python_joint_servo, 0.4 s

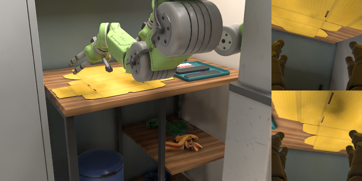R joints -16 1 57 57 26 -99 -59, 655 -52 909, 53 8 -84, -24 97 -6, 126, tips 18 -74 147, 18 74 147, -18 74 147, -18 -74 147. L joints -4 -32 78 55 7 -49 -58, 659 177 906, 86 1 -51, -13 97 -20, 126, tips 18 74 147, 18 -74 147, -18 -74 147, -18 74 146. Torso joints 665. Base. Camera -495 560 1183, 85 -43 -32, -45 -89 -1
right.servo_j([-0.279, 0.017, 0.999, 0.994, 0.459, -1.732, -1.031])
right.gripper.move(0.126)
right.move_thumb(0.018, -0.074, 0.147)
right.move_index(0.018, 0.074, 0.147)
right.move_middle(-0.018, 0.074, 0.147)
right.move_ring(-0.018, -0.074, 0.147)
left.servo_j([-0.063, -0.560, 1.356, 0.960, 0.125, -0.847, -1.006])
left.gripper.move(0.126)
left.move_thumb(0.018, 0.074, 0.147)
left.move_index(0.018, -0.074, 0.147)
left.move_middle(-0.018, -0.074, 0.147)
left.move_ring(-0.018, 0.074, 0.146)
torso.move(0.665)
base.move(0.000, 0.000, 0.000)

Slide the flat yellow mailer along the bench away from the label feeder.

right.servo_j([-0.265, 0.064, 0.980, 0.945, 0.485, -1.735, -1.014])
left.servo_j([-0.040, -0.497, 1.376, 0.893, 0.224, -0.948, -1.059])
left.move_ring(-0.018, 0.074, 0.147)
